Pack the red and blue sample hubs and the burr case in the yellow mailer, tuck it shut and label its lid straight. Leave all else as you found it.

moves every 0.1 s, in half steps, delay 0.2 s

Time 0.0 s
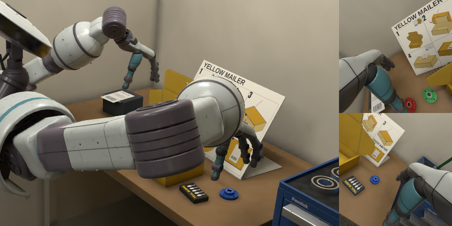C522 R554675588499600500570500571119t521486652i530630654m506630655e505597460 L485669732500600500430500429119t522514652i530370654m506370654e374679731

hold
R500496500 L500496500
R500488500e503500495 L500486500e508500493
R500474500e504496493 L500474500e513494489
R501464498e505488491 L499462497e511484488
R499456497e504482493 L499454497e513476489
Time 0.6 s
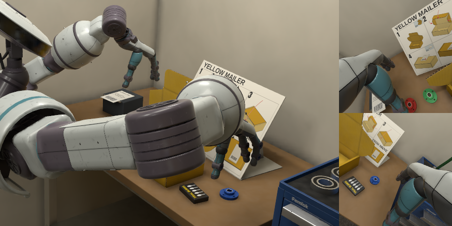C522 R554673588499600500570500571119t521486652i530630654m506630655e505597460 L485667732500600500430500429119t522514652i530370654m506370654e375679731

R500448500e504478493 L500448500e515470490
R499454502e503478495 L499454502e510470490
R499460502e505478496 L500460500e507470490
R500460500500500500500e503476495 L500460500501500498500e505468491
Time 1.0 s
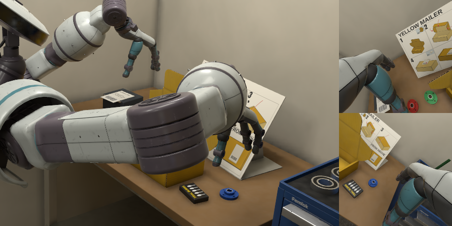C522 R554662588500600501570500571119t521486652i530630654m506630655e506593458 L485656732500600500430500429119t522514652i530370654m506370654e378672728

R500460500e503474495 L500460500e502468492
R500460500e505474496 L500458500e505466491
R500458500e505474496 L500456500e506462492
R500458500e505474496 L502458501e506462494
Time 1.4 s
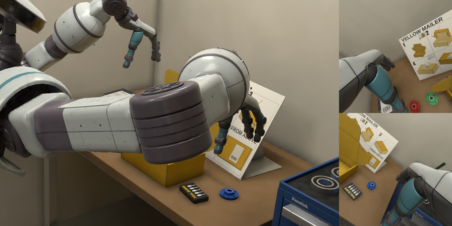C522 R554654588500600501570500571119t521486652i530630654m506630655e507589457 L485649732501600500430500429119t522514652i530370654m506370654e379667727

R500460500e504476497 L500462500e504464493
R500458500501500498500e504476497 L500460500e506464494
R500460500e502476496 L500458500e504464493
R500462500e504474497 L500462500e502464492
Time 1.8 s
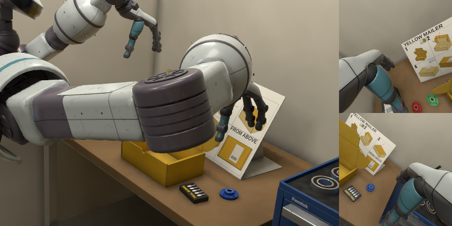C522 R554645588500600501570500571119t521486652i530630654m506630655e508583457 L485640732500600500430500429119t522514652i530370654m506370654e380659725

R500460500e505474498 L500460500e503464490
R500454500e505474498 L500456500e506460489
R500456500e505474498 L500454500e503460490
R500460500e505474498 L500460500e503462490
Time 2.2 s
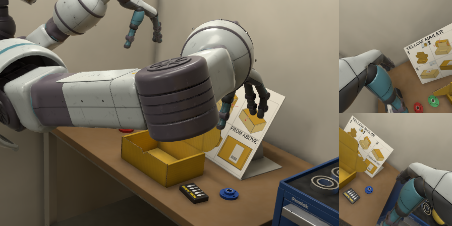C522 R554637588501600501570499571119t521486652i530630654m506630655e509578456 L485631732501600500430500429119t522514652i530370654m506370654e380652724

R500464500e507476499 L500462500e502464488
R500466500e507476499 L500468500e499466486
R502472501499500502500e509476500 L500474500e495470484
R500486500e509488500 L500490500499500502500e500486484
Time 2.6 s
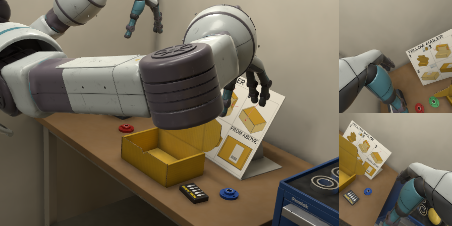C522 R554628588500600501570499571119t521486652i530630654m506630655e510573456 L485622732501600500430500429119t522514652i530370654m506370654e381644722

R502498501e506502501 L502502501e506502489
R502504501
hold
hold
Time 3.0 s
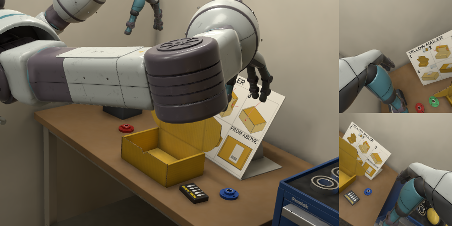C522 R554626588499600500570500571119t521486652i530630654m506630655e512571456 L485622732499600499430499429119t522514652i530370654m506370654e381641718

hold
hold
B496496499
B490490497
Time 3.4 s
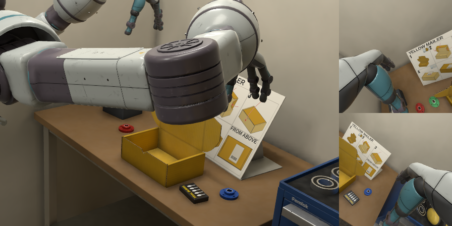C522 R554626588500600500570500571119t521486652i530630654m506630655e512571456 L485620732500600499430500429119t522514652i530370654m506370654e381641719

B483483495
B477476493
L499492488 B472471491
B468467490
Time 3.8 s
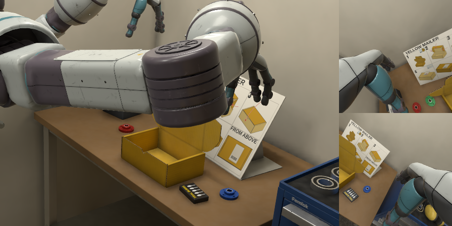C522 R554626581500600500571500571119t521486652i530630654m506630655e511570450 L487621725500600499429499430119t522514652i530370654m506370654e383641713

B466466489
B466466489
B468468490
B471471491
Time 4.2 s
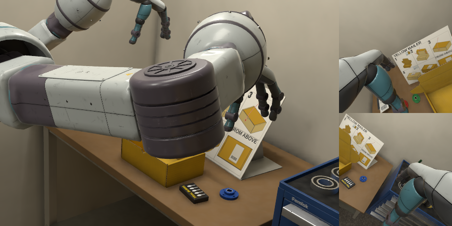C522 R555626555499600500573500568119t521486652i530630654m506630655e508570428 L492621701500600499427499432119t522514652i530370654m506370654e387641695

B475475492
B481481494
B488488497
hold
